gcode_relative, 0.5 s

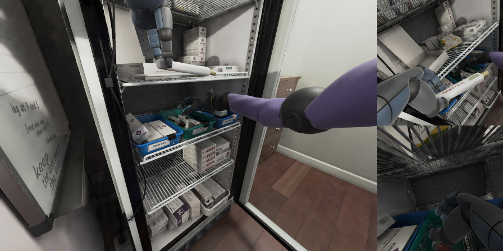R 730 -378 847, 38 77 -52, 93 -29 24, 29, tips 16 17 105, 26 62 107, 7 62 107. L 514 -198 1038, -1 -20 -98, -97 25 -4, 14, tips 17 -27 105, 26 -57 106, 7 -57 106. Camera 242 -56 1023, 74 -54 -40, -59 -81 0

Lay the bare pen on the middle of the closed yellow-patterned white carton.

T1 G91 G1 X-71.6 Y-0.9 Z15.3 A2.5 B2.0 C-0.4 S38.6
T1 M100 (thumb) 0.2 2.5 0.1
T1 M100 (middle) 0.0 -1.0 0.2
T2 G91 G1 X0.0 Y0.1 Z0.0 A0.0 B0.0 C0.0 S0.2
